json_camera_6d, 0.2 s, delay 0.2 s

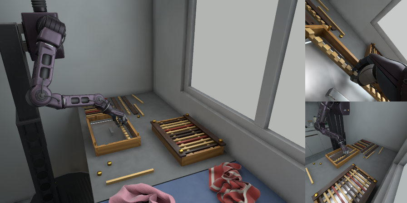R -182 131 1172, 10 93 35, 91 -23 34, 8, tips 13 33 104, 19 53 105, 3 53 104, -9 33 55, -18 33 50. Base. Camera 614, -1 -92 -38
{"arm": {"position": [-0.182, 0.131, 1.172], "rotation": [-0.394, -0.282, 0.875, 0.913, -0.227, 0.338], "gripper": 0.008, "thumb": [0.013, 0.033, 0.104], "index": [0.019, 0.053, 0.105], "middle": [0.003, 0.053, 0.104], "ring": [-0.009, 0.033, 0.055], "little": [-0.018, 0.033, 0.050]}, "base": [0.000, 0.000, 0.000]}

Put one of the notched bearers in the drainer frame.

{"arm": {"position": [-0.181, 0.138, 1.175], "rotation": [-0.394, -0.293, 0.871, 0.914, -0.229, 0.336], "gripper": 0.000, "thumb": [0.013, 0.038, 0.102], "index": [0.019, 0.052, 0.104], "middle": [0.003, 0.051, 0.103], "ring": [-0.009, 0.033, 0.055], "little": [-0.018, 0.033, 0.050]}, "base": [0.000, 0.000, 0.000]}
